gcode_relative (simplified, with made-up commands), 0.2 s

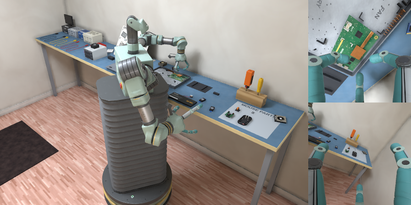R 177 -486 1099, 88 47 -8, 47 -88 -4, 142, tips 0 -82 147, 71 41 147, -71 41 147. L 492 411 889, 0 -1 -100, -10 100 -1, 48, tips 0 32 132, 27 -16 132, -28 -16 132. Base. Camera -260 -1373 1788, 24 81 -53, 96 -29 -1

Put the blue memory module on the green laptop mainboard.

T2 G91 G1 X1.8 Y19.4 Z3.6 A1.3 B-4.0 C7.0 S47.9
